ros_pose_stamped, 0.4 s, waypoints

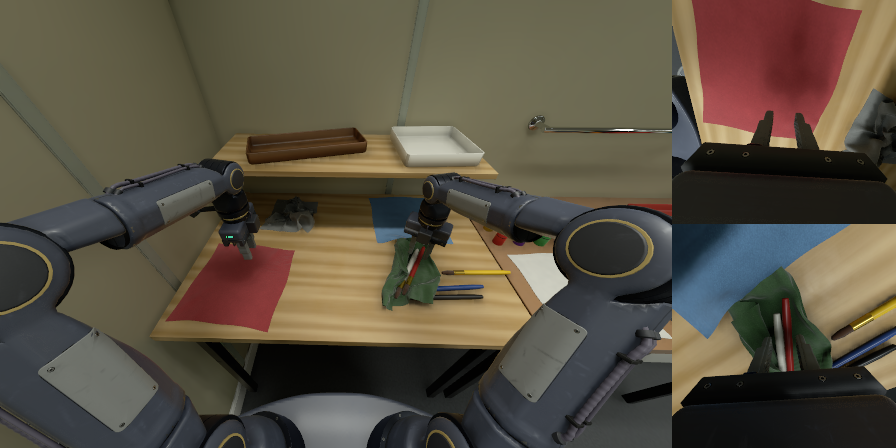R 494 -248 39, 0 0 -100, -52 -86 0, 34. L 459 234 91, 0 0 -100, 100 0 0, 30. Base. Head 0 42. Camera 56 0 550, 74 0 -67, 0 -100 0
right_pose: {position: {x: 0.4944, y: -0.2480, z: 0.0394}, orientation: {x: 0.963, y: -0.268, z: -0.001, w: 0.002}}
right_gripper: {position: 0.0337}
left_pose: {position: {x: 0.4588, y: 0.2336, z: 0.0912}, orientation: {x: 0.706, y: 0.708, z: -0.001, w: 0.000}}
left_gripper: {position: 0.0300}
base: {forward: 0.0000, left: 0.0000, turn_left: 0.000}
head: {pan: -0.001, tilt: 0.735}

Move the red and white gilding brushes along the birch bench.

right_pose: {position: {x: 0.4944, y: -0.2486, z: 0.0178}, orientation: {x: 0.963, y: -0.269, z: -0.001, w: 0.001}}
base: {forward: 0.0002, left: 0.0002, turn_left: 0.000}
head: {pan: -0.001, tilt: 0.736}
